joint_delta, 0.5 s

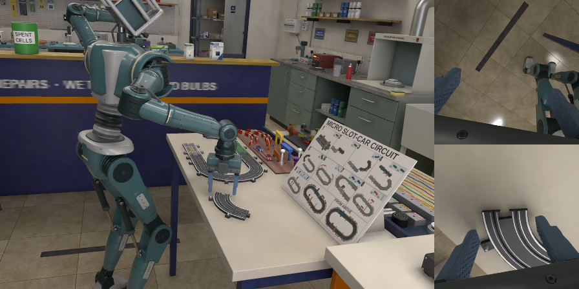R joints 97 137 -113 109 -101 74 -68, 89 -596 25, 0 0 -100, 68 -73 0, 71. L joints 13 129 -9 108 128 -85 8, 326 445 320, 0 0 -100, 0 -100 0, 110. Torso joints 432. Base. Camera -694 -1444 581, 62 71 -33, 76 -64 6

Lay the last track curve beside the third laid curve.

R507491465486489471502500 B500500500
